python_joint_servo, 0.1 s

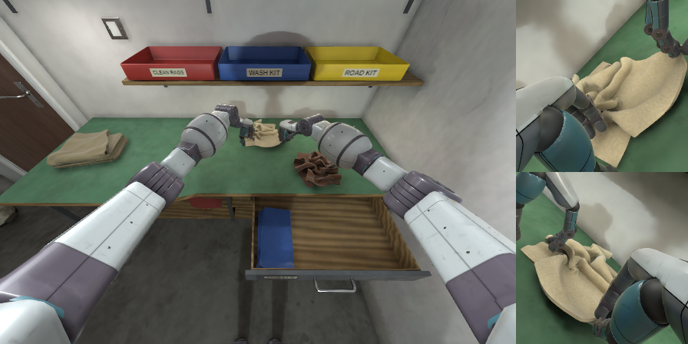R joints 77 29 -61 64 58 -36 3, 963 -139 853, 21 12 -97, 87 43 24, 0, tips 20 48 152, 26 68 153, 5 68 154. L joints 78 12 -46 48 47 -53 -6, 982 64 842, 2 -2 -100, -89 45 -2, 52, tips 21 -22 153, 30 -94 155, 6 -94 155. Torso joints 499. Base. Head 0 49. Camera 182 0 1464, 66 0 -75, 0 -100 0
right.servo_j([1.346, 0.507, -1.066, 1.119, 1.008, -0.629, 0.052])
right.gripper.move(0.000)
right.move_thumb(0.020, 0.048, 0.152)
right.move_index(0.026, 0.068, 0.153)
right.move_middle(0.005, 0.068, 0.154)
left.servo_j([1.364, 0.207, -0.800, 0.834, 0.818, -0.930, -0.098])
left.gripper.move(0.052)
left.move_thumb(0.021, -0.022, 0.153)
left.move_index(0.030, -0.094, 0.155)
left.move_middle(0.006, -0.094, 0.155)
torso.move(0.499)
base.move(0.000, 0.000, 0.000)
head.move(-0.001, 0.848)

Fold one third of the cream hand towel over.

right.move_thumb(0.026, 0.078, 0.139)
right.move_index(0.029, 0.048, 0.145)
right.move_middle(0.007, 0.059, 0.149)
left.servo_j([1.353, 0.207, -0.804, 0.844, 0.776, -0.923, -0.033])
